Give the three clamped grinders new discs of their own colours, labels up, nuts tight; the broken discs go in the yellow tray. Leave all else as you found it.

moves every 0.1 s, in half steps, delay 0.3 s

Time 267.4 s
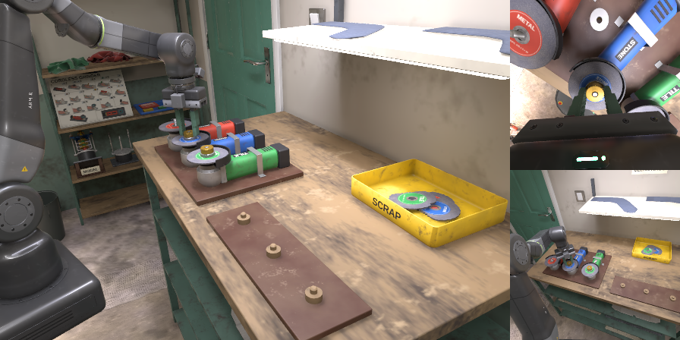C525 R448591515500600500594500466048e387492458

R499484499
R500470500
R503462506500494500500
R509466517500484500500
R523478540500464500500
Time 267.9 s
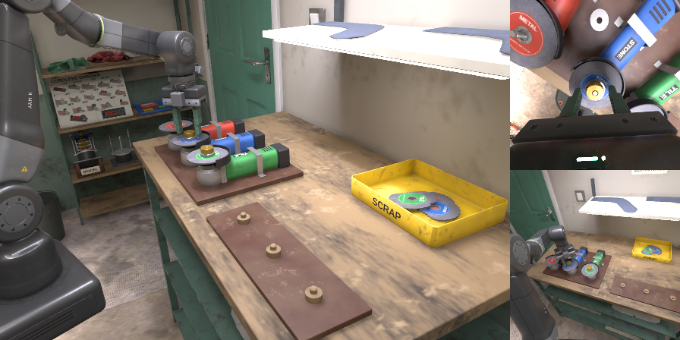C525 R448588515500600500594500466048e387492457

R536492564500446500500
R547500582500430500500
R550502590500424500500
R542512578500434500500
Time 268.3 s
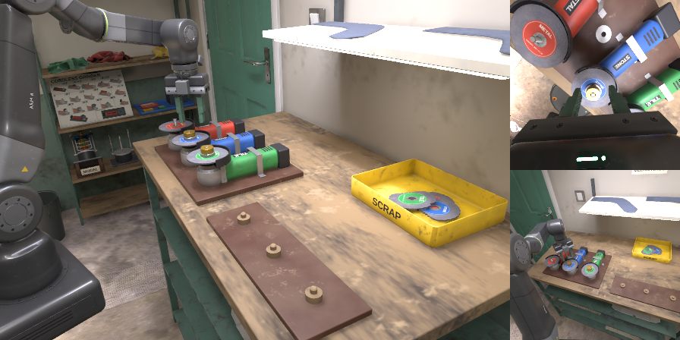C525 R453583523500600500600500490048e390494463

R533522558503448500500
R520528532503468500500
R509528514501486499500
R500518503
